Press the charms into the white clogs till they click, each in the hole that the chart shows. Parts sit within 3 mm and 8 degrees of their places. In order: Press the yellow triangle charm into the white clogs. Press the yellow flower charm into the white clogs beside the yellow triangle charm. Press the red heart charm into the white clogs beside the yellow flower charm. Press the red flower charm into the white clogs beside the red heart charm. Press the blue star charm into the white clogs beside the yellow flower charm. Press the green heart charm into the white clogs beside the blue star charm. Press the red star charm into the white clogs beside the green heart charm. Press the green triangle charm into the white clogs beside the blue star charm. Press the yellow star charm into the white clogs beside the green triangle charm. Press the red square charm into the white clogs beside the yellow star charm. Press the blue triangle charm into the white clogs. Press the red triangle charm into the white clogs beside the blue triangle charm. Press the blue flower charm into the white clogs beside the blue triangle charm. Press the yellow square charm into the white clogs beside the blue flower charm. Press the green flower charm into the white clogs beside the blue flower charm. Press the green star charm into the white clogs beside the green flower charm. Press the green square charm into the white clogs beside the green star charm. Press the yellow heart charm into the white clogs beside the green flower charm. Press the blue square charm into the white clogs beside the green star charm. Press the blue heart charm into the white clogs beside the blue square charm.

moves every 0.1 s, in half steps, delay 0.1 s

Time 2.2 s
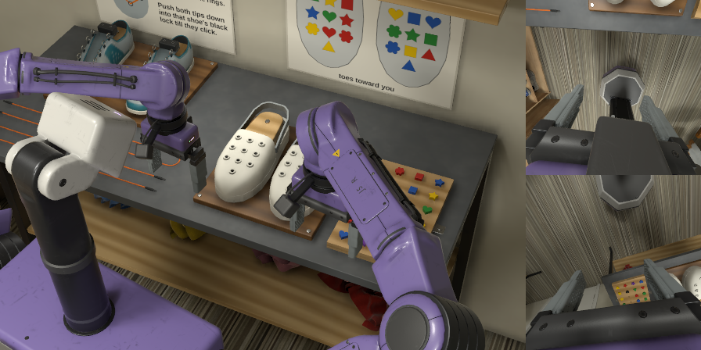C544 R516734453500600500416500555094e539684373 L450756512500600500584500445094e369685496

hold
B501500503
B505500512
B510500525
B516501539
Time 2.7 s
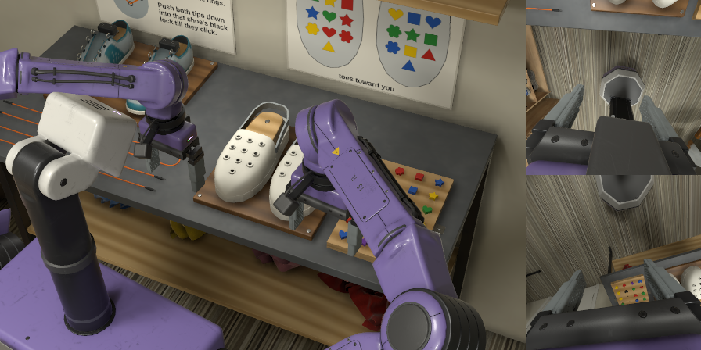C544 R515734455500600500415500553094e540684375 L449755513500600500585500447094e369685496

R499502507 L498502506 B521501551
B526501561
B529502569
B531502577
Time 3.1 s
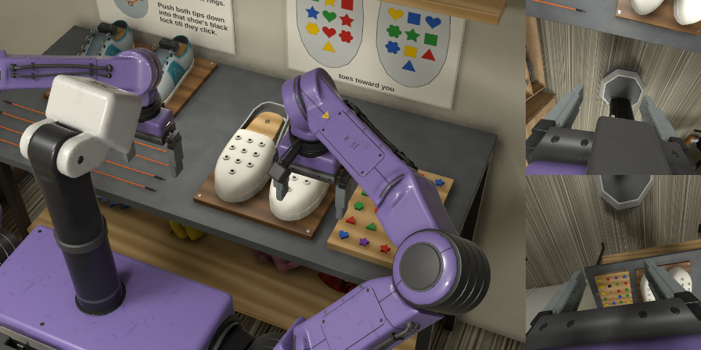C544 R510734475500600500409500541094e545684396 L436755523500600500591500459094e360685494

L497500500 B533503582
R496498502 B535503583
B536503585
B535503582
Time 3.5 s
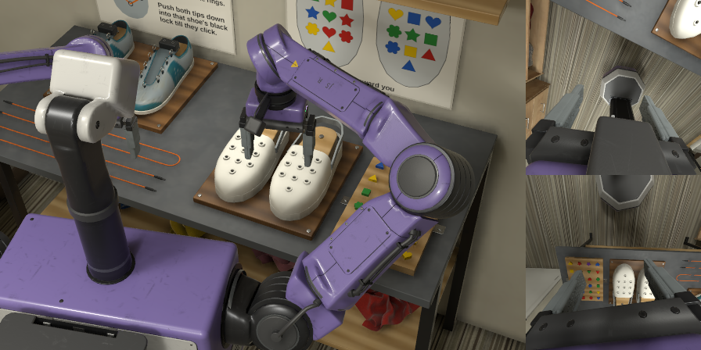C544 R496734504500600500402500519094e548684434 L413755533500600500598500481094e346685488

R500500500 B533503580
B531502573
B527502565
B523501556
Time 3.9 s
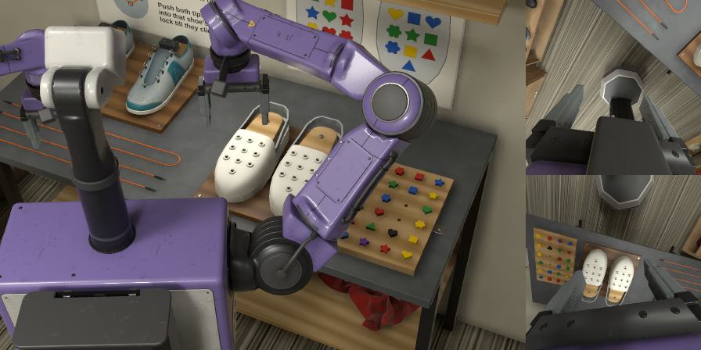C544 R477734528500600500400500498094e543684472 L390756539500600500600500502094e333685480

B519501547
L503498497 B514501534
R503498497 B509501522
L504498498
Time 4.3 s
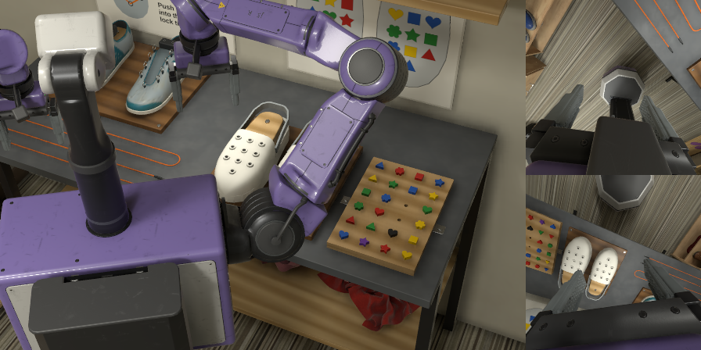C544 R464734540500600500401500486094e536684494 L376756540500600500599500514094e327685474

R505498494 L504498498
R505500497
hold
hold
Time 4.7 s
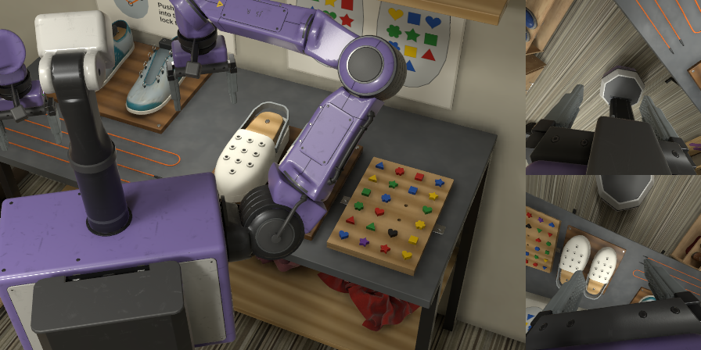C544 R464734540500600500401500485094e535684496 L376755539500600500599500515094e327685473

hold
hold
hold
R514524502500506500460e516522512
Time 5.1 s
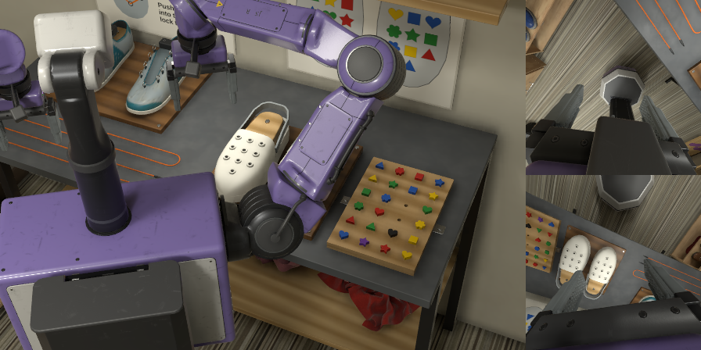C544 R464734540500600500401500485094e535684496 L376756540500600500599500515094e327685473

R528550508500514500460e536550523
R549588513500526500460e557574526
R565612519500536500475e564582515
R577626521500542500500
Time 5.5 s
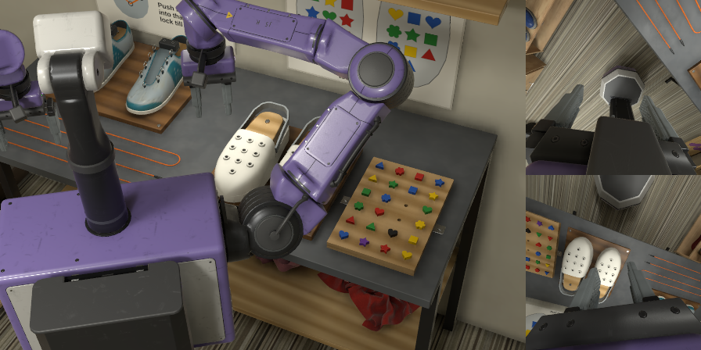C544 R468742541500600500400500494031e540690499 L376755539500600500599500515094e327685473

R587626522500544500500
R597616525500544500500
R608606527500544500500
R623588532501544498500
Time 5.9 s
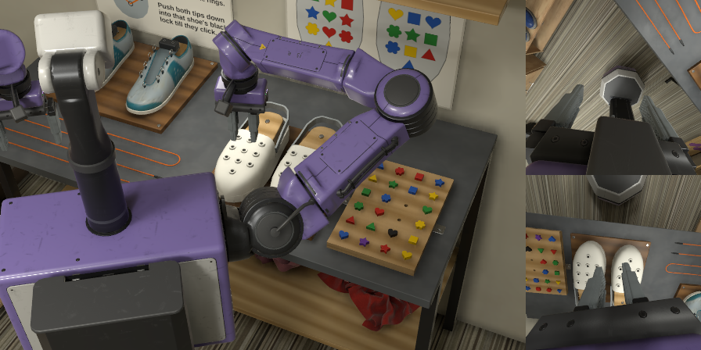C544 R483763546500600500402500518029e550703498 L376755539500600500599500515094e327685473

R633572535501544498500
R643554539501544498500
R648542540501544498500e538596453
R650532540500544497500
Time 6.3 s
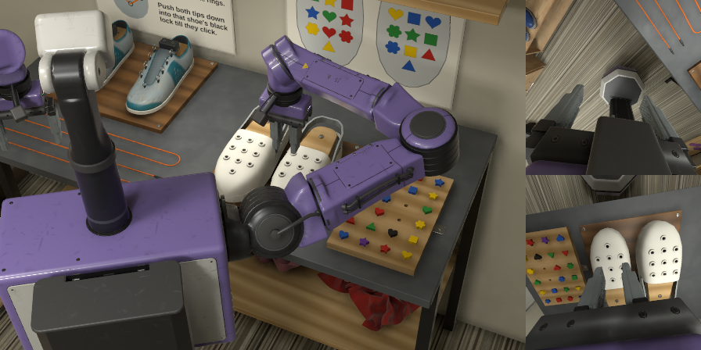C544 R504775552499600500409499542029e560717490 L376755540500600500599500515094e327685473

R652526541500544497500
R652528541498544499500
R649534541498544499500
R642552538500544497500
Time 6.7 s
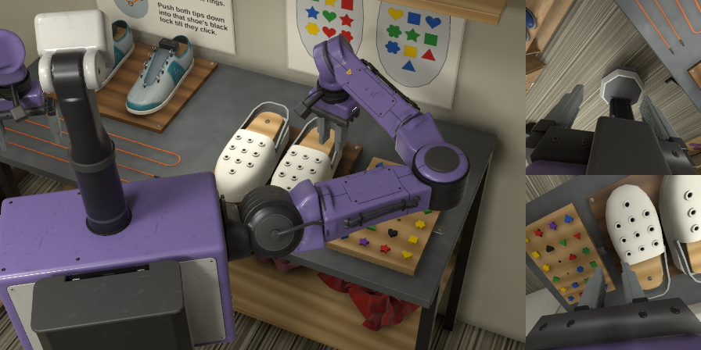C544 R528780559499600500422499563029e564731483 L376755540500600500599500515094e327685473

R627572533500542497500
R594598526500536497500
R558610516501528498500
R528602508501518498500
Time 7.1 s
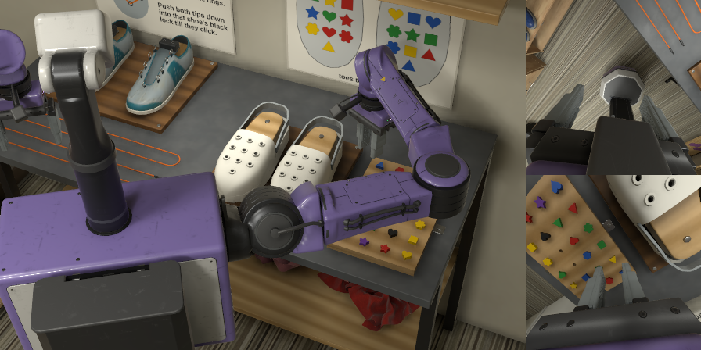C544 R548792564499600499439500579029e564735482 L376755539500600500599500515094e327685473

R510580503
R503546503
R500522503
hold
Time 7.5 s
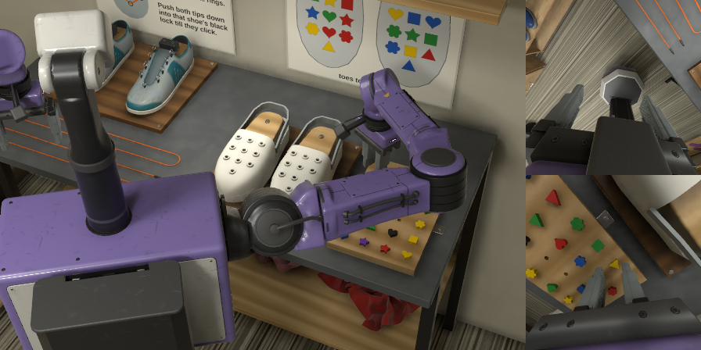C544 R550805565500600499444500583029e564733484 L376755540500600500599500515094e327685473

hold
hold
R498516499
R500534497
R500544497
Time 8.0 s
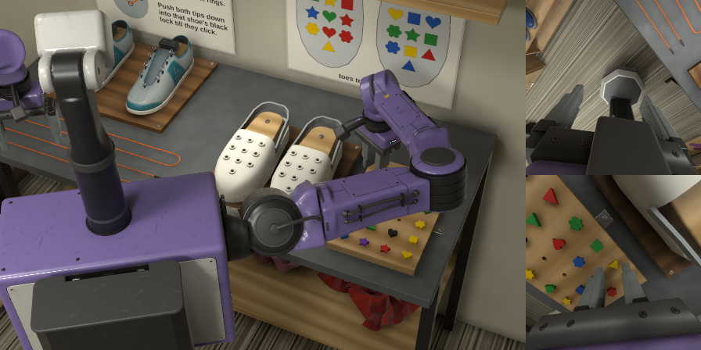C544 R550806565500600500443500583029e564733484 L376755540500600500599500515094e327685473

R501540498
R500526500
hold
R498502499501500498500
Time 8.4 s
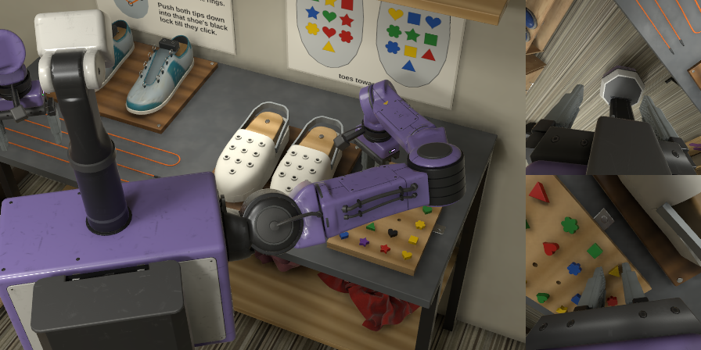C544 R550812565500600500444500583029e563732486 L376755540500600500599500515094e327685473

hold
hold
hold
hold
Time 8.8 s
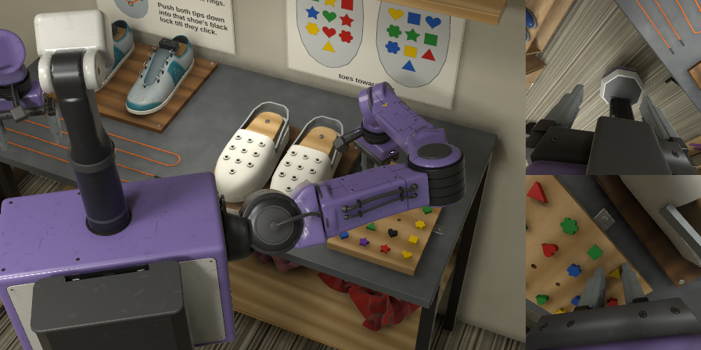C544 R550813564500600500444500583029e563732486 L376755539500600500599500515094e327685473

R500500500500500500471
hold
hold
hold
R500486500
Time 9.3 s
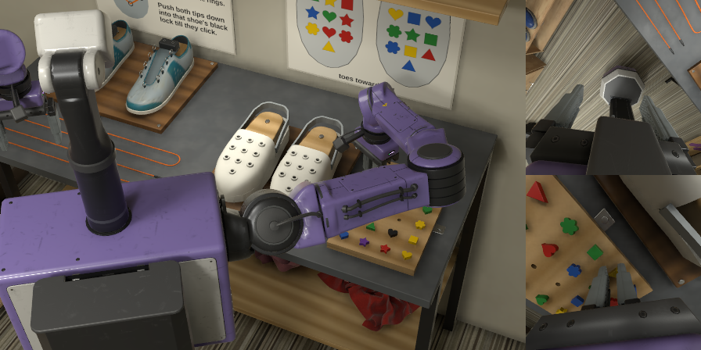C544 R550813564500600500444500583016e563732486 L376755539500600500599500515094e327685473

R500464500
R494432500
R483404498
R460388497
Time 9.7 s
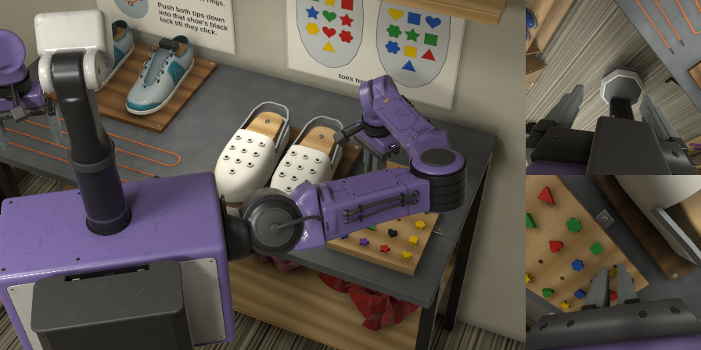C544 R549806565500600501444500583016e564734484 L376755540500600500599500515094e327685473

R434388496
R407408494
R386436494e491456529
R369462493
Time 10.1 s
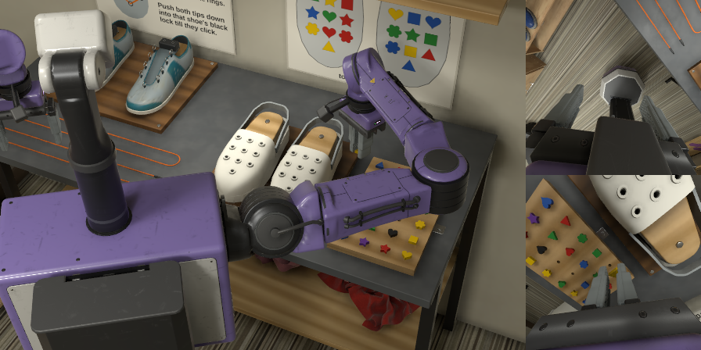C544 R539789564501600501444500583016e564733483 L376755539500600500599500515094e327685473

R361484493499500502500
R356494492
R356498492
R356500492
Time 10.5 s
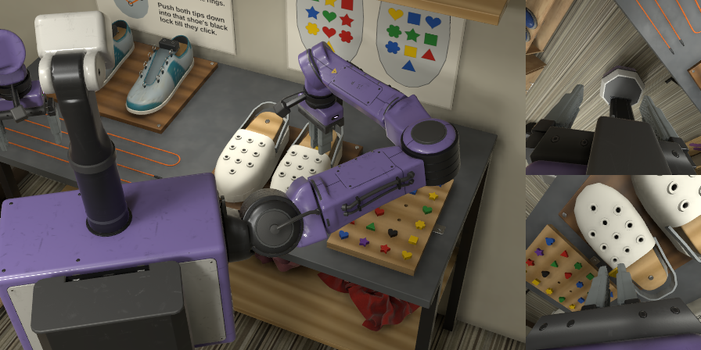C544 R517786563501600500444501583016e561723490 L376755539500600500599500515094e327685473

R356500492
R356502492
R355504491
R359510492
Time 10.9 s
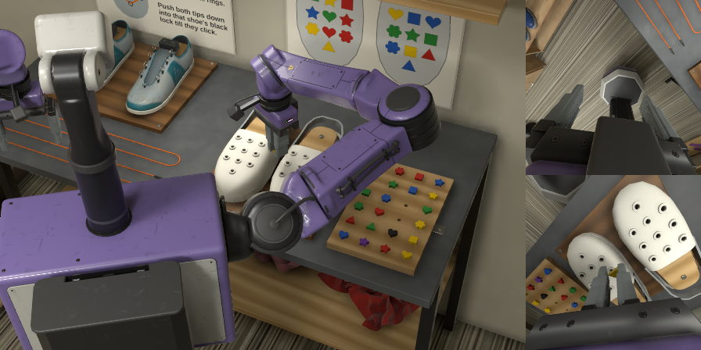C544 R494786561501600500444501583016e553714502 L376755539500600500599500515094e327685473

R369520493
R395532494
R433544495
R469542497
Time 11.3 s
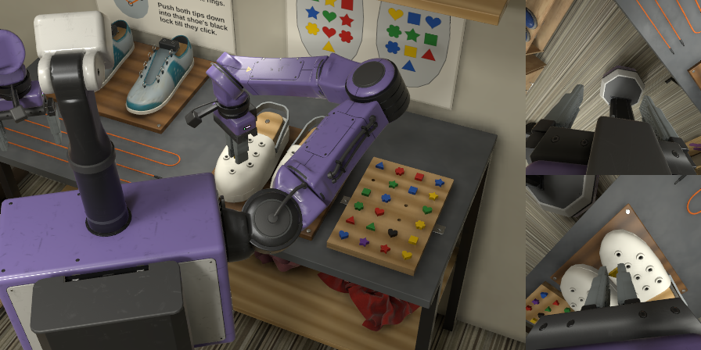C544 R474789560501600500444501583016e541709514 L376756539500600500599500515094e327685473

hold
hold
hold
hold
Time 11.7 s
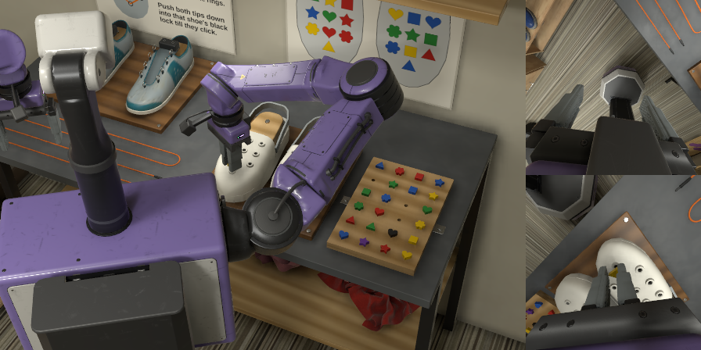C544 R472794559500600500444500583016e538711517 L376755539500600500599500515094e327685473

R499512502
R499524502
R499532502
R500534500
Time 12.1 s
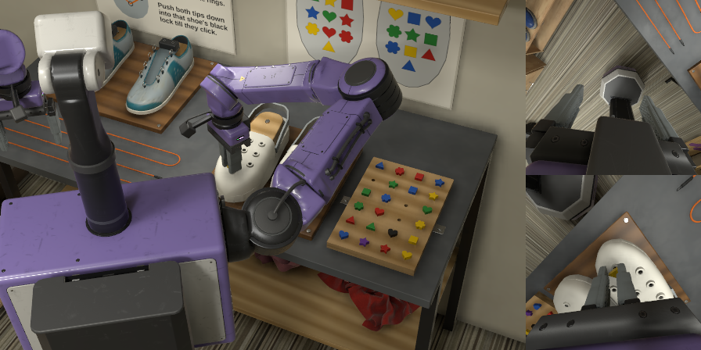C544 R471796560500600500444500583016e538711517 L376755539500600500599500515094e327685473

R500526500
hold
R501508498
R501496498
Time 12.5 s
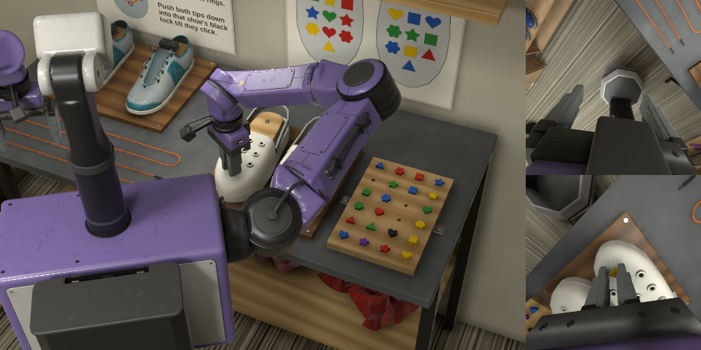C544 R471797560500600501444499583016e537712518 L376755539500600500599500515094e327685473

R501494498
hold
hold
hold
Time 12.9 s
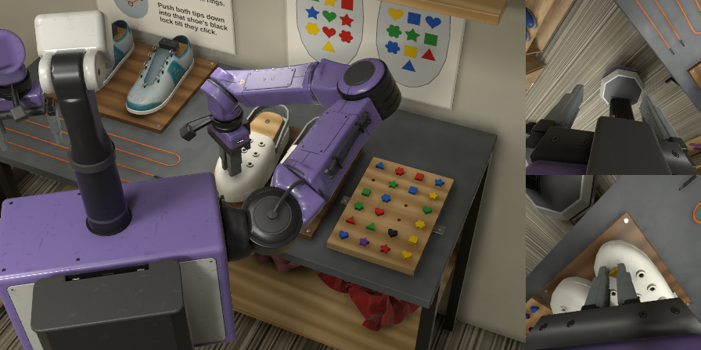C544 R471797560500600500444500583016e538712518 L376756540500600500599500515094e327685473

hold
R501494498500500500513
hold
hold
R500498500
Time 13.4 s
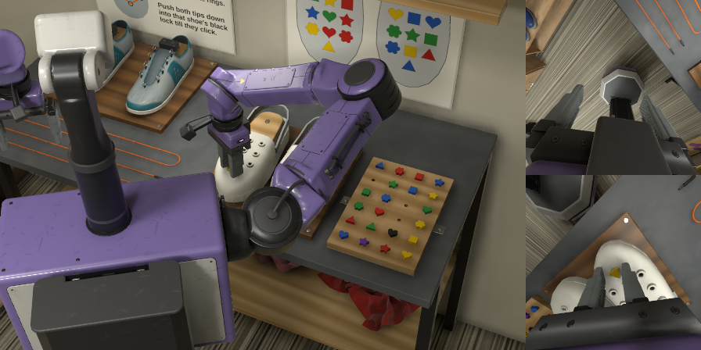C544 R471797560500600500444500583029e538712517 L376755540500600500599500515094e327685473

R500496500
R503476500
R514454496500502500500
R553446485500508500500
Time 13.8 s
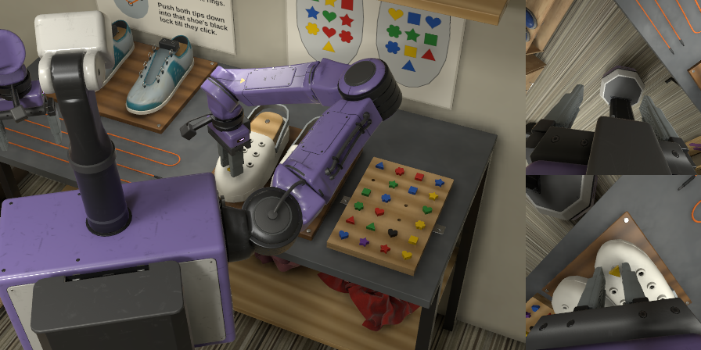C544 R471796560500600500444500583029e538712517 L376756540500600500599500515094e327685473

R594456470500518500500e577512423
R627476459500532500500e597538399
R643490454500542500500e599560385
R644498452498550499500e592582378
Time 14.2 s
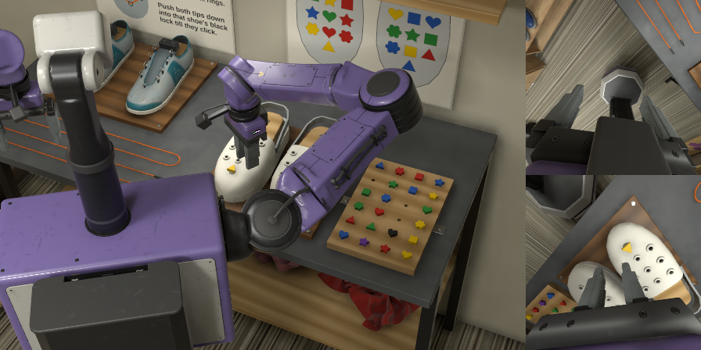C544 R483788556500600501450499587029e548712507 L376756539500600500599500515094e327685473

R644500452498552499500
R641502453498554499500
R641504453498552499500e536658378
R640512451497554497500e513650387
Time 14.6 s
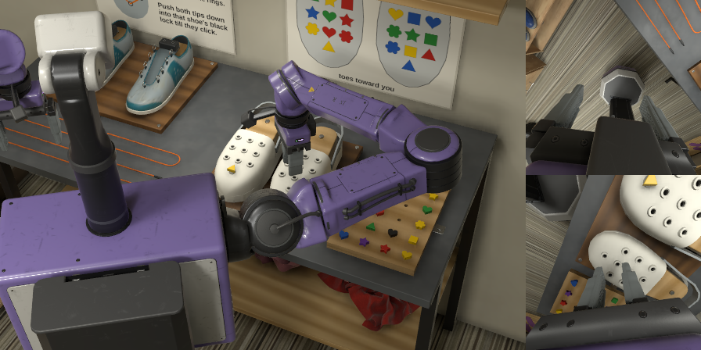C544 R507787549499600501477499597029e563729486 L376755539500600500599500515094e327685473

R642516451497554497500
R645524451497556497500
R645530451497554497500
R644536452497554497500
